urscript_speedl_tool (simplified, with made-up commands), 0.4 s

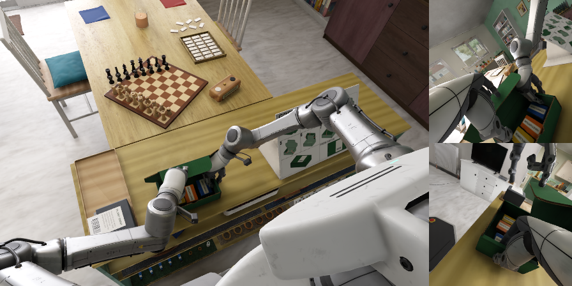R 55 997 502, 7 98 -17, -92 0 -38, 0, tips 16 38 134, 18 57 134, 7 49 68, -12 47 60. L -60 855 426, 5 94 34, -12 34 -93, 51, tips 11 -5 134, 16 -97 135, 7 -47 80, -11 -44 71. Base. Camera 1779, 5 82 58, 100 -6 0

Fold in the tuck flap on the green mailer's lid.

right: speedl(in_tool([0.000, 0.000, 0.001, 0.00, 0.00, 0.00]), a=5)
right: rq_move(255)
right: set_thumb([0.000, 0.000, 0.000])
right: set_index([0.000, 0.000, 0.000])
right: set_middle([0.000, 0.000, 0.000])
right: set_ring([0.000, 0.000, 0.000])
left: speedl(in_tool([-0.031, -0.040, 0.054, 0.03, -0.01, 0.01]), a=5)
left: rq_move(140)
left: set_thumb([0.000, 0.000, 0.000])
left: set_index([-0.001, 0.000, -0.001])
left: set_middle([0.000, 0.000, 0.000])
left: set_ring([0.000, 0.000, 0.000])
set_base([0.000, 0.000, 0.000])
